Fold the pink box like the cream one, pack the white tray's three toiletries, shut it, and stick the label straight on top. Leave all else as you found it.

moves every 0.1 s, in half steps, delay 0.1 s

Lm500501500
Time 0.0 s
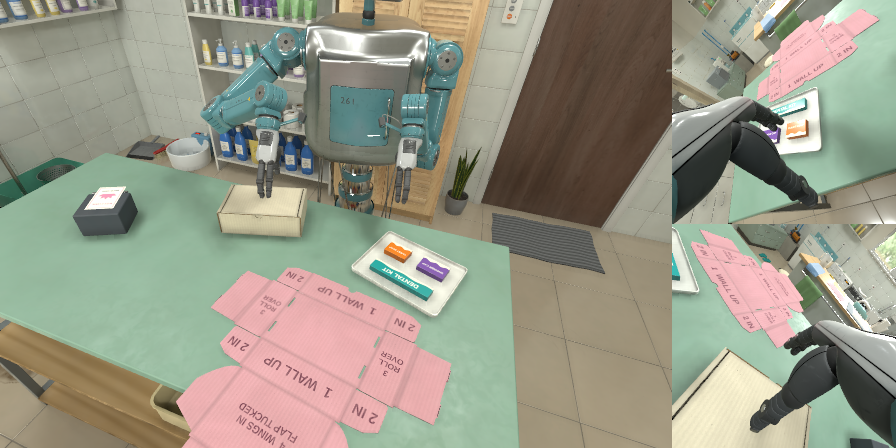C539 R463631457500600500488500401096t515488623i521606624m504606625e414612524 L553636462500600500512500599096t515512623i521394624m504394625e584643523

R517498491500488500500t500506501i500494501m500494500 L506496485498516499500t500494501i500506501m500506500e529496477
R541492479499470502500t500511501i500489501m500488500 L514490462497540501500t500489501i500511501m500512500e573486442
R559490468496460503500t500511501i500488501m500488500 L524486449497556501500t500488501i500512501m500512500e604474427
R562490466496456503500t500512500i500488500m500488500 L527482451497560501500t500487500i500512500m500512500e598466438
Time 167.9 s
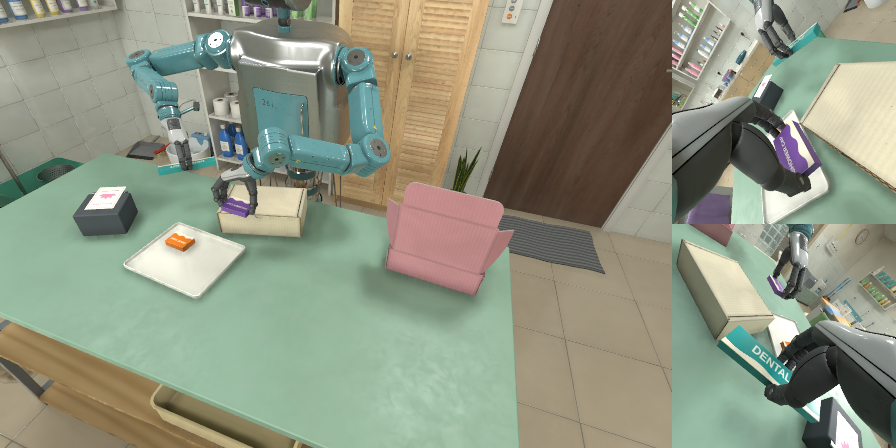C539 R392640493506599488539486409031t515522624i521568625m504569625e337593579 L445639442488599492594509467070t514497624i521413625m504412625e529614466

L616496580512490502500e632502546
L624498585513488501500
L629498590513490501500
L630500591513490501500
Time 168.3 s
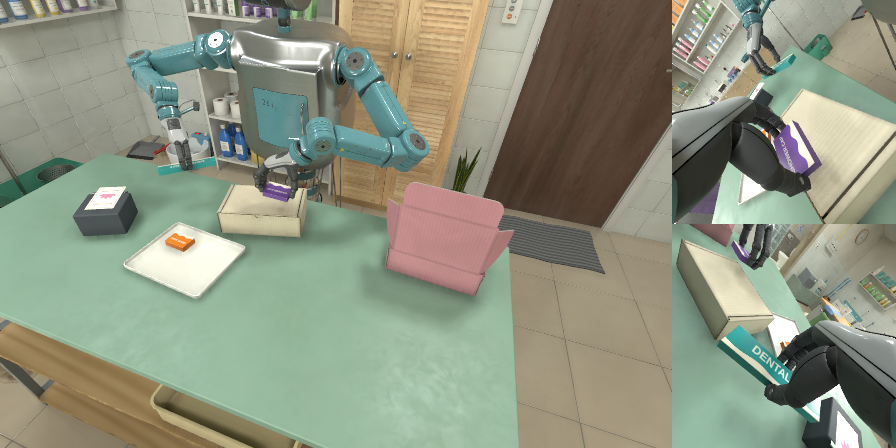C539 R392640493506599488539486409031t515522624i521568625m504569625e337593580 L466639457487599497596512474070t514497624i521413625m504412625e557615476

L597500568511492501500
L543500530
L507500504
hold
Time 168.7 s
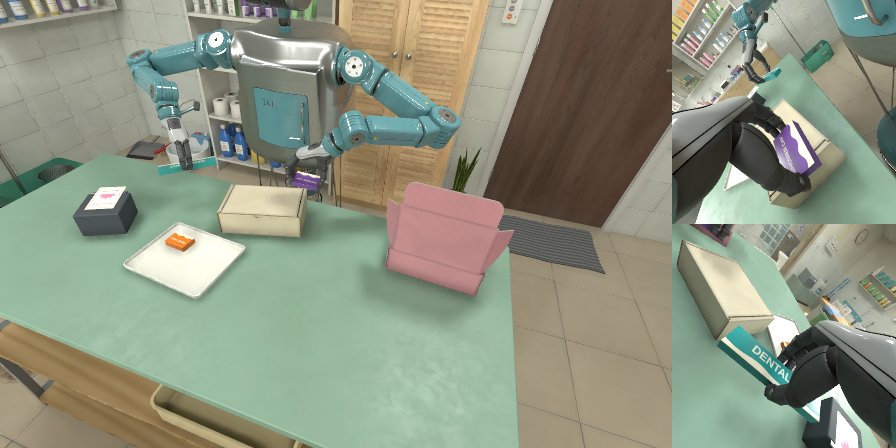C539 R392640493506599488539486409031t515522624i521568625m504569625e337593580 L486638472486599503597514480070t514497624i521413625m504412625e580603490

hold
R502498501
hold
L501500498
hold
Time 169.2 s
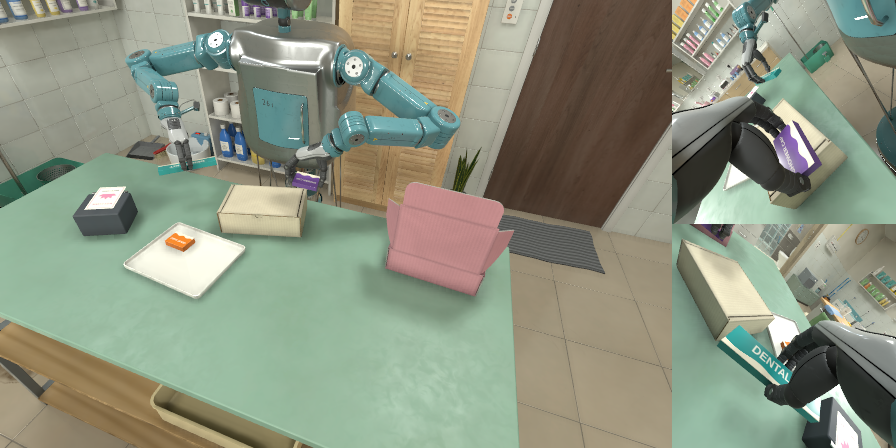C539 R392640493506599488539487409031t515522624i521568625m504569625e337593579 L486638472486599503597514480070t514497624i521413625m504412625e580604490

hold
hold
B500502500
B499507500
B498515500
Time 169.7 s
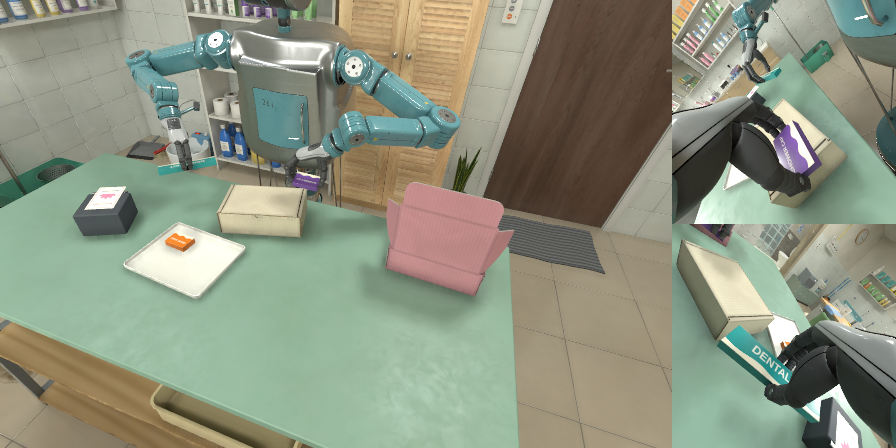C539 R392640493506599488539486409031t515522624i521568625m504569625e337593579 L486638471486599503597514480070t514497624i521413625m504412625e581603490

B497522500
B497529499
B496535499
B495541499
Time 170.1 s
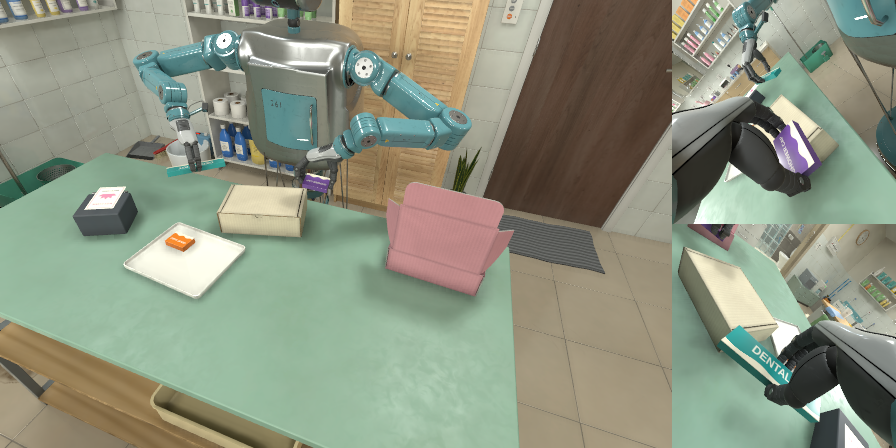C539 R399640491506599488539486409031t515522624i521568625m504569625e346593577 L493638470486599503597514480070t514497624i521413625m504412625e589603487

B495547500
B494552500
B493556499
B493560499
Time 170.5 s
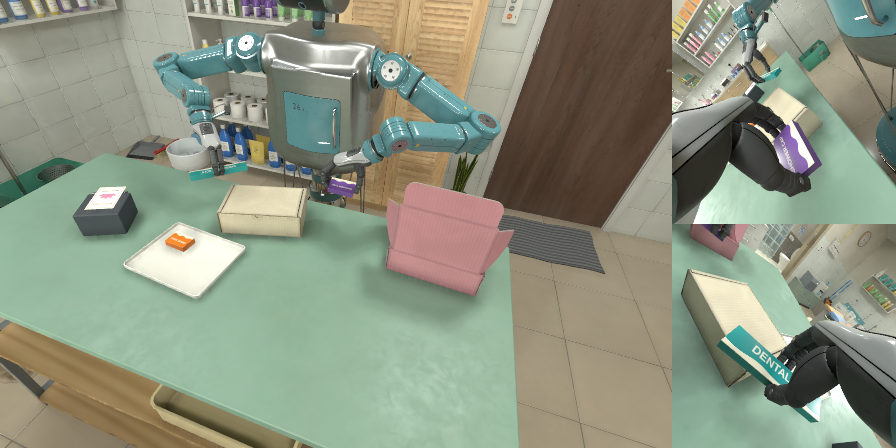C539 R421640485506599488539486409031t515522624i521568625m504569625e366593572 L515638464486599503597514480070t514497624i521413625m504412625e609603482

B493563499
B492566499
B492568499
B492569499
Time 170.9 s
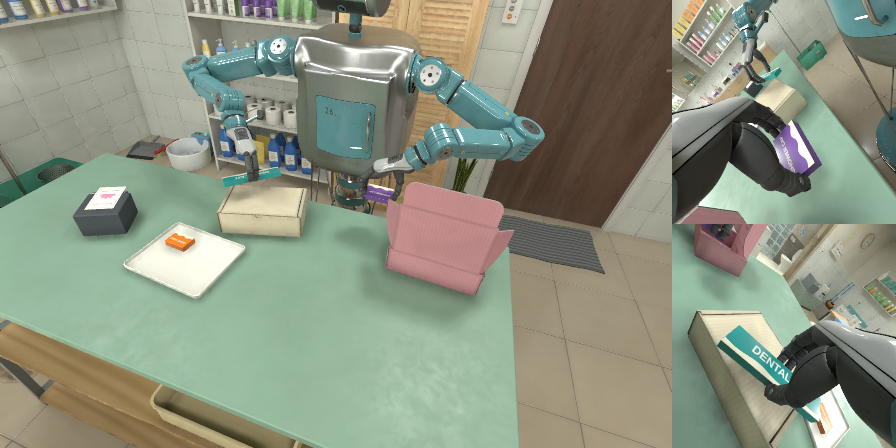C539 R448640478505599488539487409031t515522624i521568625m504569625e394593565 L542638456486599503597514480070t514497624i521413625m504412625e636603474

Rt502510499i499494499m501496499 B492569499
B492569499
B492568499
B492566499
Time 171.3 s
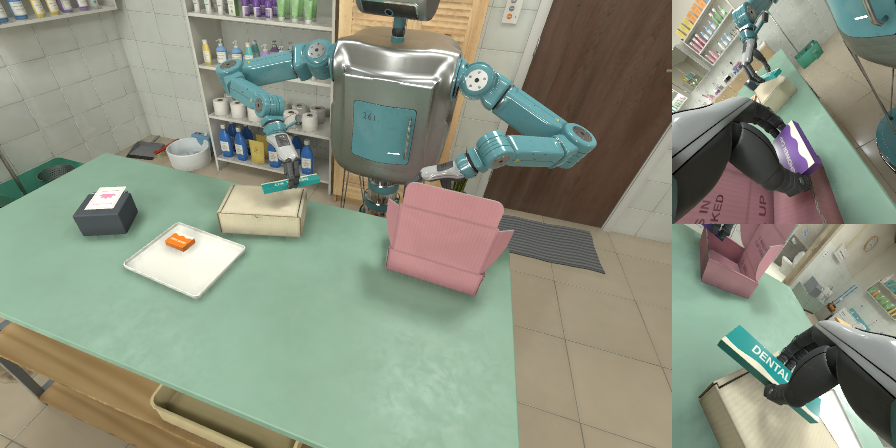C539 R474640471505599488538487409031t516522624i521569625m504569625e424593557 L568638449486599503597514479070t514497624i521413625m504412625e666603465

B493564499
B493561499
B493557499
L500500500 B494552499
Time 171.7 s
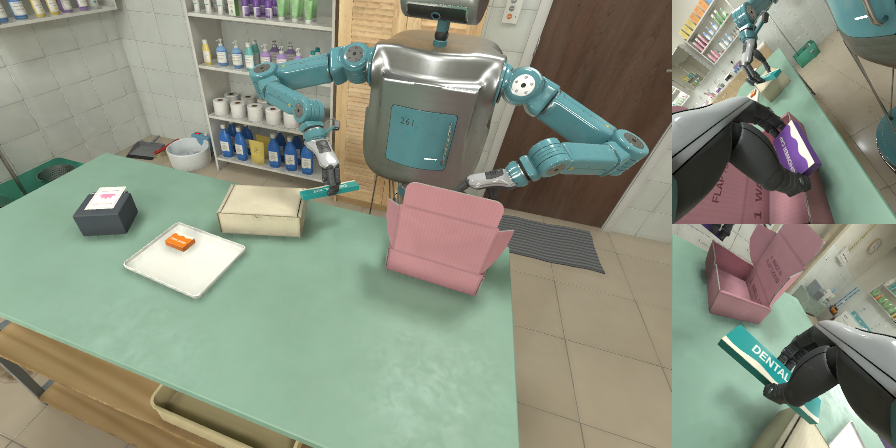C539 R506640462505599488538487408031t516522625i520569625m505568625e452593550 L600638440486599503597514479070t514497624i521413625m504412625e694603457

Rt500510498 B495547500
B495541500
B496535499
B496529499
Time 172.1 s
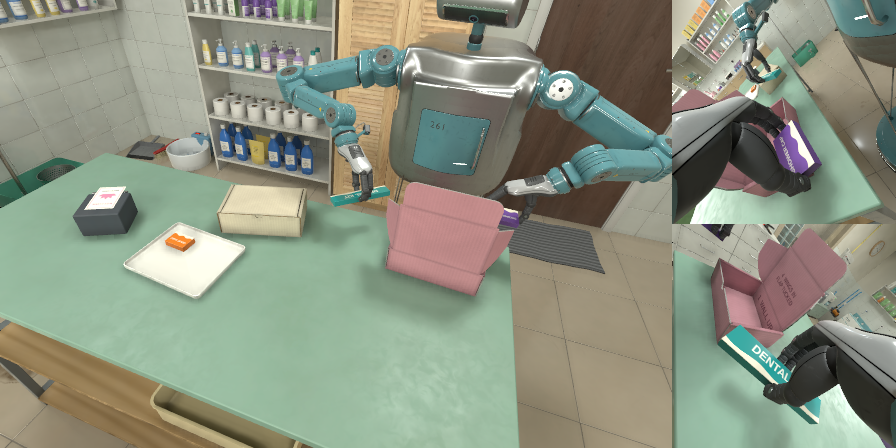C539 R525640457505599488538487408031t516522625i520569625m505568625e473593544 L619638435486599503597514479070t514497624i521413625m504412625e715603451

B497522500
B498515500
B499508500
hold
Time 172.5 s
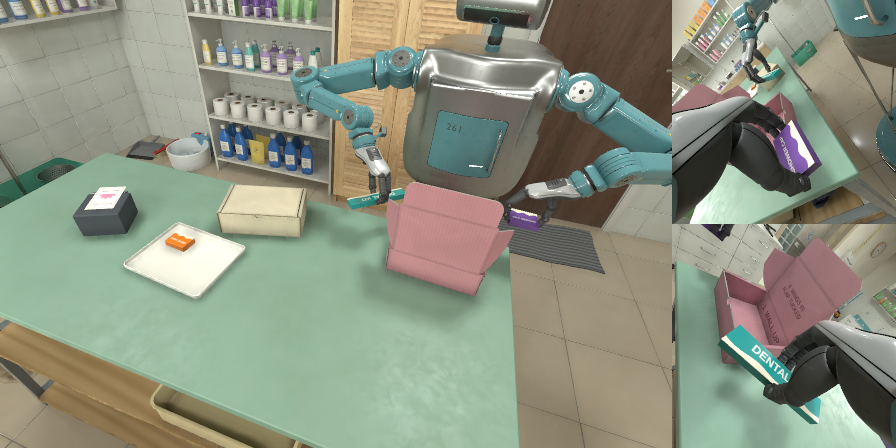C539 R537639454505599488538487408031t516522625i520569625m505568625e483593542 L631638431486599503597514479070t514497624i521413625m504412625e725603448

hold
Rt499510498
Re503512502
Re507526504
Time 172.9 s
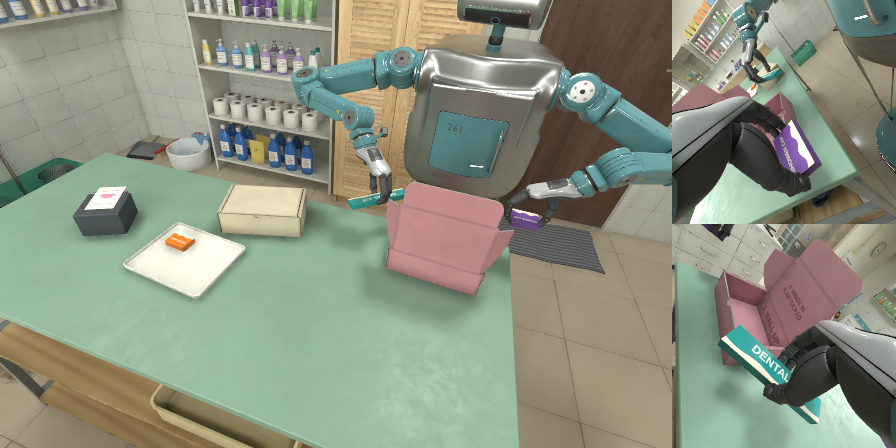C539 R537640454505599488538486408031t516522625i520569625m505568625e484593542 L631638431486599503597514479070t514497624i521413625m504412625e726603448

Re510538506
Re513542505
Re518548505
Re520550504
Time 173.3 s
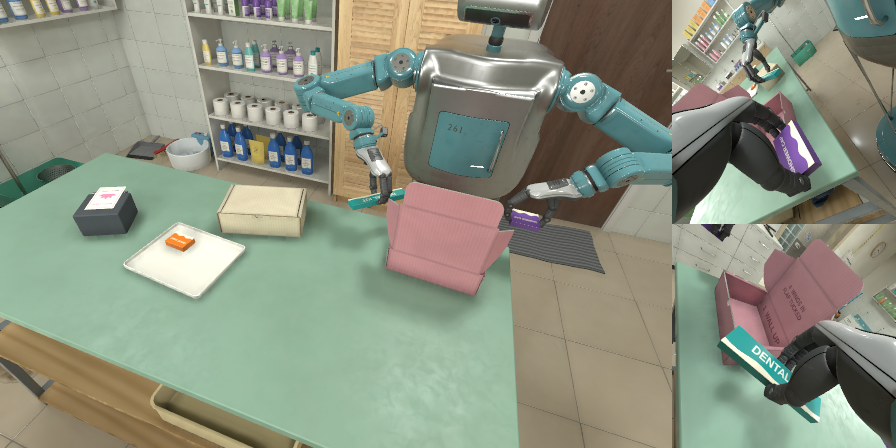C539 R537640454505599488538487408031t515522625i520569625m505569625e486600543 L631638431486599503597514479070t514497624i521413625m504412625e726603448

Re524554502
Re530558500
Re536564497
Re541566493
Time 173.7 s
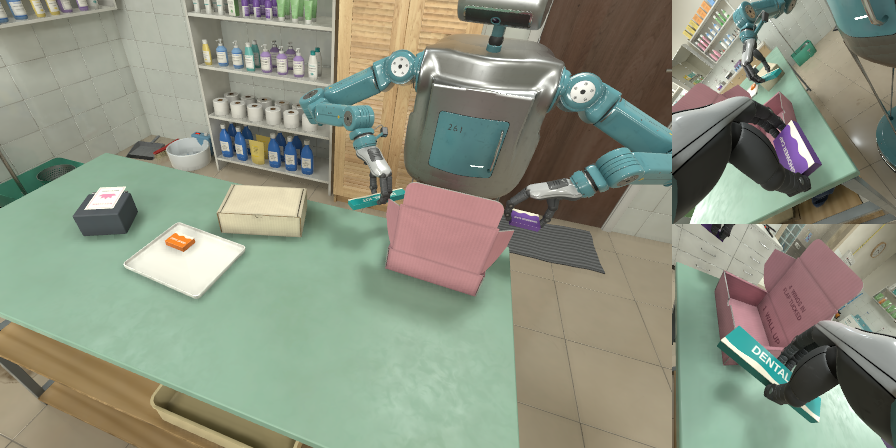C539 R537640454506599488538486408031t515522625i520569625m505569625e491612543 L631638431486599503597514479070t514497624i521413625m504412625e726603448

Re533548493
hold
hold
hold
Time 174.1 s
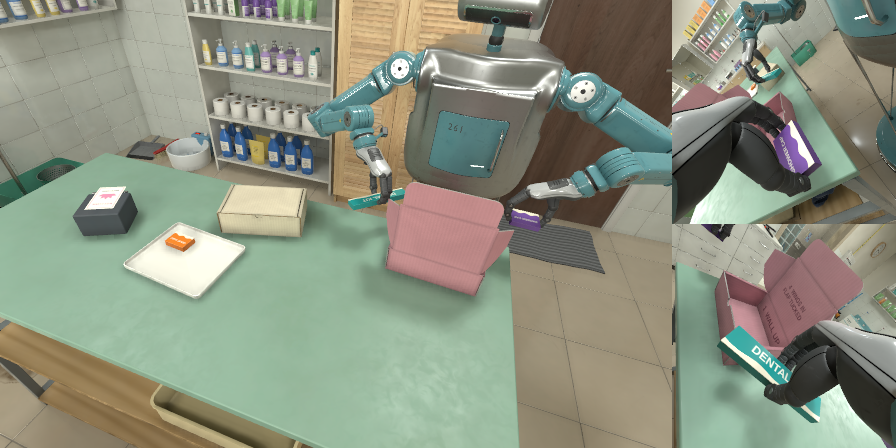C539 R537639454505599488538486408031t515522625i520569625m505569625e497622543 L631638431486599503597514479070t514497624i521413625m504412625e726603448

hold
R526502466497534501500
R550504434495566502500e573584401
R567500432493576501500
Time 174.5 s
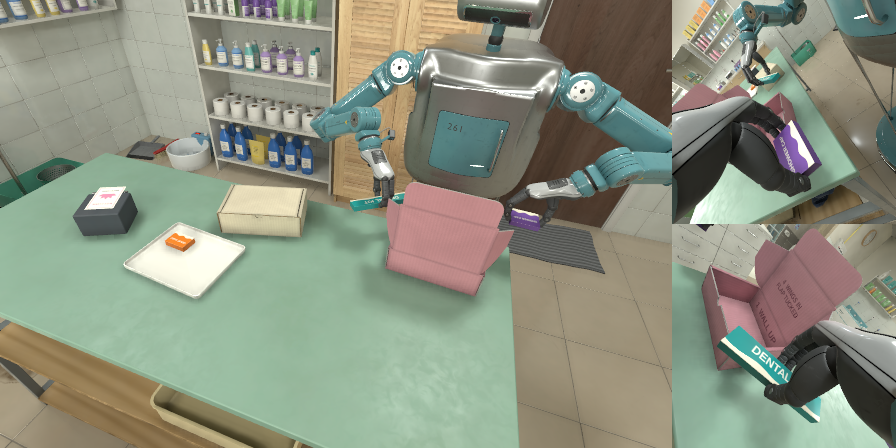C539 R541640450503599486523486404031t515522625i520568625m505569625e500625539 L631638431486599503597514479070t514497624i521413625m504412625e726603448

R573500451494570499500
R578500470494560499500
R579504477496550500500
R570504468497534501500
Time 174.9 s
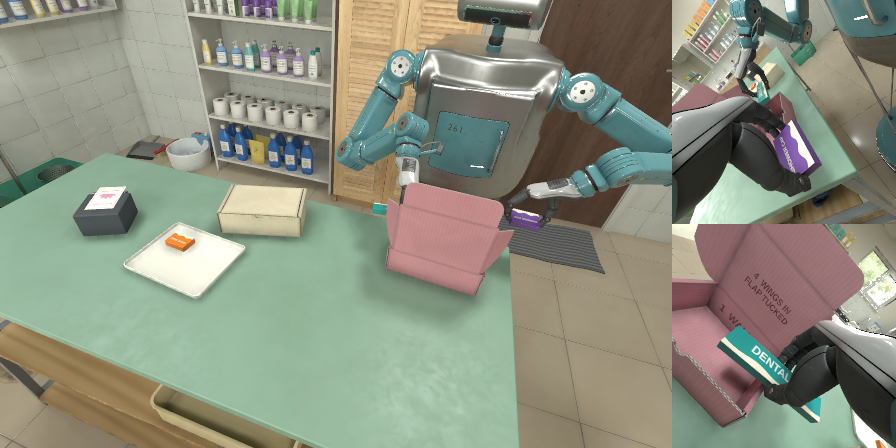C539 R556641440496598483475482405031t515522625i520569625m505569625e522640517 L631638431486599503597514479070t514497624i521413625m504412625e726603448

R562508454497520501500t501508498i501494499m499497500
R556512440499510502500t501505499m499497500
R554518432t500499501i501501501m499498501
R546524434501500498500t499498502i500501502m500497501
